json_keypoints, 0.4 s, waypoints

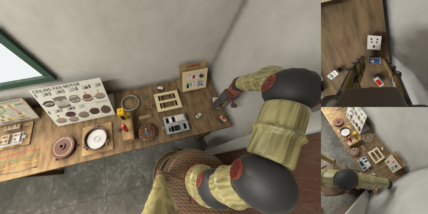R 569 -58 54, -1 0 -100, 44 -90 0, 62. Camera 35 212 912, 39 15 -91, 35 -94 0
{"arm": {"points": [570.4, -58.1, 173.6, 551.4, -21.6, 53.7, 586.9, -95.0, 53.5]}}

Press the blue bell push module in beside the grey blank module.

{"arm": {"points": [569.3, -58.3, 163.4, 557.0, -33.4, 43.5, 581.0, -83.0, 43.4]}}
